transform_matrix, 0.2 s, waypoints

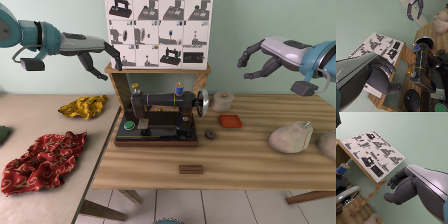R 532 -236 368, 55 18 -81, 77 25 58, 22, tips 15 28 124, 23 65 126, 7 65 125. L 551 186 351, 29 -19 -94, -62 71 -33, 38, tips 15 -21 124, 24 -74 125, 6 -73 125. Base. Head 0 46. Camera 183 0 540, 70 0 -72, 0 -100 0
right matrix: -0.311 0.775 0.551 0.532 0.950 0.252 0.182 -0.236 0.002 0.580 -0.815 0.368; gripper: 0.022; thumb: 0.015 0.028 0.124; index: 0.023 0.065 0.126; middle: 0.007 0.065 0.125
left matrix: -0.730 -0.618 0.292 0.551 -0.678 0.711 -0.187 0.186 -0.093 -0.334 -0.938 0.351; gripper: 0.038; thumb: 0.015 -0.021 0.124; index: 0.024 -0.074 0.125; middle: 0.006 -0.073 0.125
base: 0.000 0.000 0.000
head: 0.001 0.799

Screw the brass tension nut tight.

right matrix: -0.310 0.775 0.551 0.532 0.951 0.252 0.181 -0.236 0.001 0.580 -0.815 0.368
left matrix: -0.630 -0.685 0.366 0.547 -0.772 0.603 -0.200 0.199 -0.084 -0.409 -0.909 0.356; thumb: 0.015 -0.020 0.124
